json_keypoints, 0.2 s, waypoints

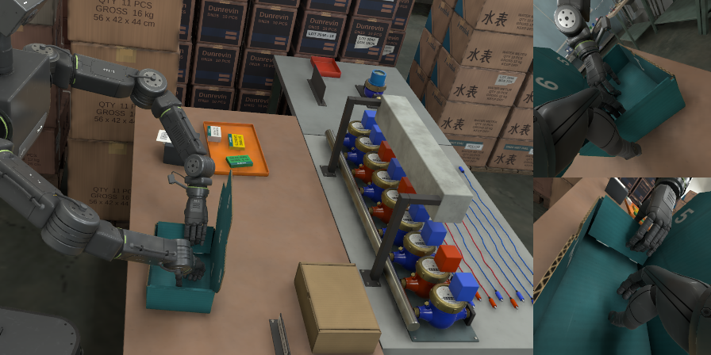R 569 -121 855, 0 1 -100, 30 95 1, 30, tips 13 18 104, 18 61 105, 3 60 105, -10 61 103, -23 63 92. L 556 22 893, 0 0 -100, -14 99 0, 51, tips 13 -3 105, 18 -65 105, 4 -68 106, -10 -64 102, -23 -86 86. Base. Camera 652 -1356 2053, 5 83 -55, 98 5 18
{"right": {"points": [569.0, -122.9, 975.1, 561.9, -144.9, 854.8, 576.9, -97.6, 855.5], "thumb": [12.7, 18.4, 104.1], "index": [18.0, 60.9, 105.3], "middle": [3.3, 60.5, 105.0], "ring": [-10.2, 61.1, 102.5], "little": [-23.4, 62.7, 91.9]}, "left": {"points": [555.7, 22.4, 1012.7, 551.2, 57.4, 892.7, 561.2, -12.5, 892.7], "thumb": [12.9, -3.1, 104.6], "index": [18.1, -65.1, 105.1], "middle": [3.7, -67.5, 105.8], "ring": [-10.1, -64.3, 102.2], "little": [-23.3, -86.4, 86.5]}, "base": [0.0, 0.0, 0.000]}

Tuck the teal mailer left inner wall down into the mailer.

{"right": {"points": [568.9, -122.2, 972.3, 561.6, -144.2, 851.9, 576.8, -96.1, 852.7], "thumb": [12.9, 18.2, 105.0], "index": [17.9, 60.5, 105.1], "middle": [3.3, 61.0, 105.9], "little": [-23.4, 63.3, 91.9]}, "left": {"points": [557.8, 22.9, 1001.8, 556.8, 59.0, 882.5, 566.4, -8.2, 881.4], "thumb": [12.9, -7.5, 104.6], "index": [18.0, -66.6, 105.0], "middle": [3.6, -66.6, 105.6], "ring": [-10.1, -62.1, 102.2], "little": [-23.9, -90.1, 84.6]}, "base": [0.1, 0.2, 0.000]}
